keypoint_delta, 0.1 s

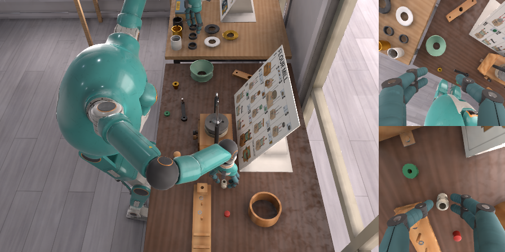R 98 1183 641, 0 100 0, 97 0 -25, 32, tips 0 -25 145, 12 24 146, -12 24 147. L -6 876 1251, 0 100 -1, 40 -1 -92, 54, tips 0 36 145, 12 -35 146, -12 -35 147. Base. Camera 1221, -3 79 62, 100 3 0

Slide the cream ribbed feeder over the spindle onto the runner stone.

R500500500518500495482499504t500512500i500488500m500488500 L500500500502500496498500505t500501500i500500500m500500500 B500500500
